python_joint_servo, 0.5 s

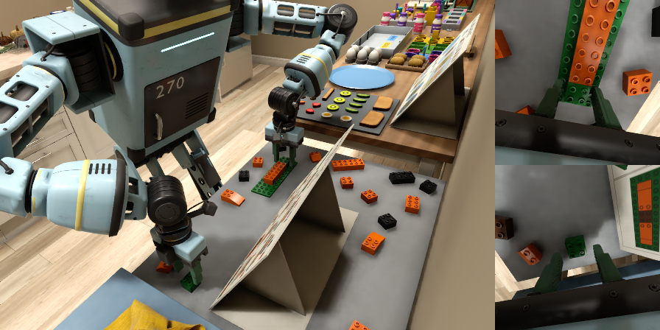R joints 103 61 -109 115 -108 67 -38, 410 -306 49, 1 0 -100, 99 11 1, 48. L joints 106 42 -124 130 59 -65 17, 307 183 26, -1 -1 -100, -98 -18 1, 44. Torso joints 433. Base. Camera 847 -529 652, -57 58 -58, 74 66 -8
right.servo_j([1.805, 1.064, -1.904, 2.004, -1.879, 1.163, -0.660])
right.gripper.move(0.048)
left.servo_j([1.859, 0.733, -2.171, 2.266, 1.027, -1.127, 0.293])
left.gripper.move(0.044)
torso.move(0.433)
base.move(0.000, 0.000, 0.000)

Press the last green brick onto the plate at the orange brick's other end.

right.servo_j([1.743, 1.041, -1.917, 1.957, -1.927, 1.107, -0.651])
right.gripper.move(0.000)
left.servo_j([1.859, 0.733, -2.171, 2.266, 1.028, -1.126, 0.292])
left.gripper.move(0.048)
